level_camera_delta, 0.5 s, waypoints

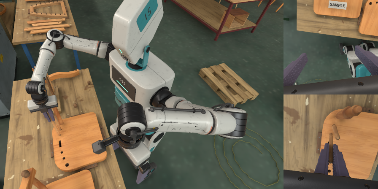R -439 883 564, -1 100 0, 93 0 38, 10. L 7 592 224, 0 100 0, -62 0 78, 128. Base. Camera 1111, 7 74 67, 100 -9 0

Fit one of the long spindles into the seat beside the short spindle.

R500500501500500500520 L498500499500500500500
